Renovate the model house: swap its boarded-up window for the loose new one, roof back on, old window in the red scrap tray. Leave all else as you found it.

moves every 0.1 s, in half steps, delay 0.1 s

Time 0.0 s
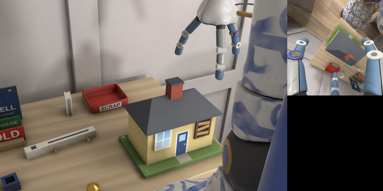C532 R542588433500600499417500444142t500418647i571541647m429541647e543496358

hold
R495498497t500506500i495497500m505497500
R485496494500502500500t500512500i490494500m510494500
R469492489500506500500t500511500i490494500m510494500
R452488483500510500500t500509499i491495499m509495499
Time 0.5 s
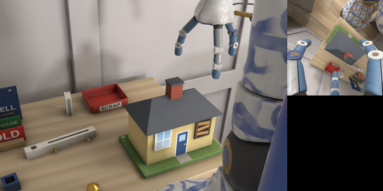C532 R539588432500600499416500446126t500429647i562535647m438535647e543495356

R437490477500512500500t500506500i491495500m509495500
R430494473502512501500t500505500i490495500m510495500
R442500477501510503500t500506500i490494500m510494500
R461504484499508502500t500507500i490494500m510494500
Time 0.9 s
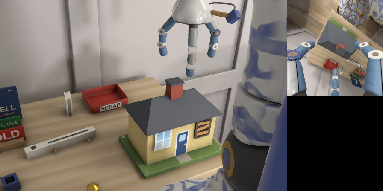C532 R525586427500600500411500454105t500436647i551529647m449529647e541494352

R479508492t500508500i490494500m510494500
R490510497t500508500i490494500m510494500
R497508501t500508500i490494500m510494500
R500506500t500508500i490494500m510494500
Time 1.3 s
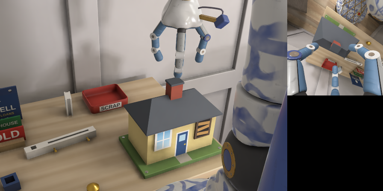C532 R522588425500600500411500455080t500446647i539522647m461522647e540495353

Rt500509500i490494500m510495500
R500500500t500510500i495497500m505497500
Rt500512500i496498500m504498500
Rt500512500
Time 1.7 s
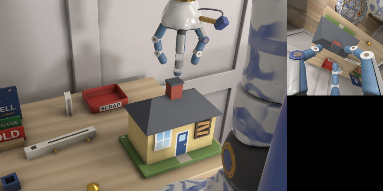C532 R522589425500600500411500455059t500458647i531518647m469518647e540495353

Rt500506499i490494497m510494497
Rt500502500i499500500m501499500
Rt500501500
hold
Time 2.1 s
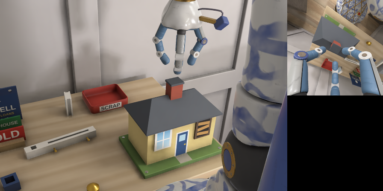C532 R522589425500600500411500455050t500464647i527516646m473516646e540495353

hold
R500510500t500501500i501500500m499501500
R503524499
R503542499500502500500
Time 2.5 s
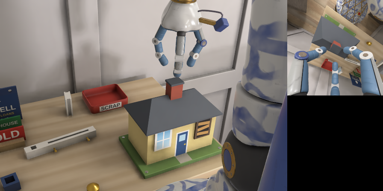C532 R522591425500600500411500455051t500466647i529517647m471517647e540495354

R502556501i499499500m501499500
R502554501t500505500i495497500m505497500
R500540500
R500522500t500505500i495497500m505497500
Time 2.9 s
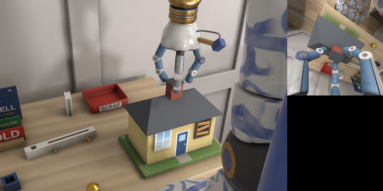C532 R522602425500600500410500456044t500470647i526515647m474515647e539496359

R500508500t500505500i495497500m505497500
Rt500505500i495497500m505497500
Rt500505500i495497500m505497500
Rt500505500i495497500m505497500
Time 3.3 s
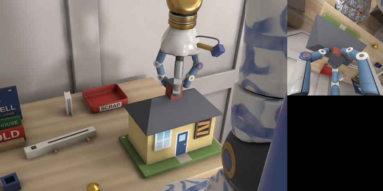C532 R522603425500600500410500456032t500475647i520512647m479512647e539496360

Rt500505500i495497500m501500500
Rt500505500i499500499
Rt500505500i500500499
Rt500505500
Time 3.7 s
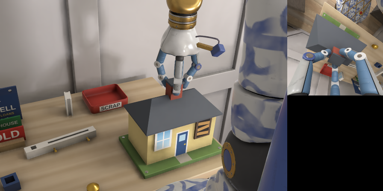C532 R522603425500600500410500456027t500481647i519511647m479512647e539496360

Rt500501500i498499499m503499499
Rt500504498i491495497m509494496
Rt500508495i485492493m516491492
Rt500512494i482491491m518490491
hold
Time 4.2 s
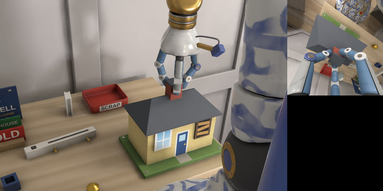C532 R522603425500600500410500456022t500484645i518508646m481509646e539496360

Rm517493492
hold
Rm518494492
R500494500t500509495
R500484500
R500472504500504500500
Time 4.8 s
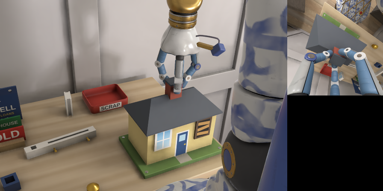C532 R522602426500600500410500456021t500486645i518508646m481509646e539496359

R499460506500506500500t500508496i482494491
R496456519502516501500
R494460534502530501500
R494474545500540500500
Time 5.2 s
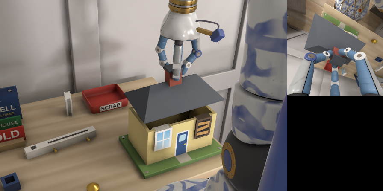C532 R522593430500600501405500468020t500486644i518508646m481509646e539496358

R493488552500544500500i481495491m519494491
R492498553502548501500
R491500555503548502500
R491500555503548502500
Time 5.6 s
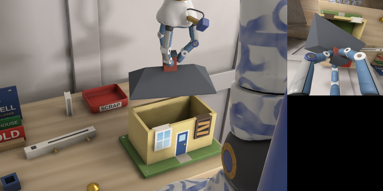C532 R520592442500600501400500504020t500486644i518508646m481510646e537499367

R492500553502548501500
R494502554501548503500
R491502555502546504500t500506497i481496491m519495491
R491500555503548502500
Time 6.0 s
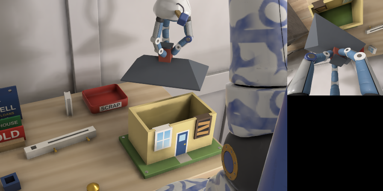C532 R518592454499600502408498540020t500486644i518508646m481510646e534504377

R492500553503548502500
R492502553502548504500
R492504553502548504500
R492510553501546503500i481496491
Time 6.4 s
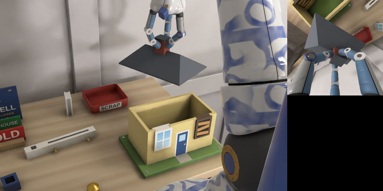C532 R516593466499600504430497571020t500486644i518509646m481510646e531511386

R491520550501542503500t500505498
R494548541502534501500
R497578528503524502500
R497596517503516502500i481497491
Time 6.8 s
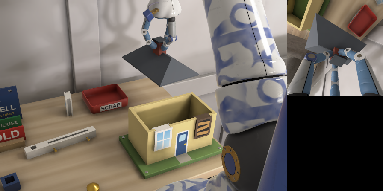C532 R514604476499600504451496587020t500486645i517509646m481510646e527519395

R499602509502510501500
R500586504502506501500
R501562503m520496491
R501536498i480497491
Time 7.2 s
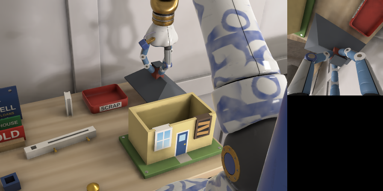C532 R514623477498600505456495590020t500486645i517509646m481510646e526526401

R501520498t500504498
R500510500500500500500
R500506500
hold
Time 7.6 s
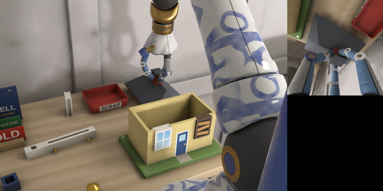C532 R514626477498600505456495590020t500486645i517509646m481510646e526527402

hold
hold
R501500498
R501504498
R501506498502500501500t500503499
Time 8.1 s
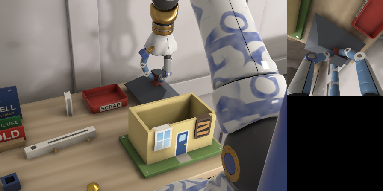C532 R514627477498600505456495590020t500486645i517509646m481510646e526527402

R501508498
R501508498502500501500
R501508498m520496491
R501506498502500501500
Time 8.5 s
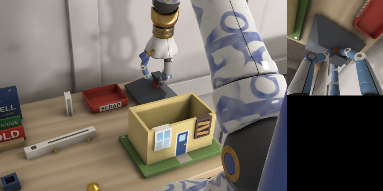C532 R514629477498600506456493590021t500486645i517509646m481510646e526528402

R501506498i481495491m519495491
R501506498t500501499i491498496m510498496
Rt500499500i500500501m500500501
R500500500i501501500m499501500
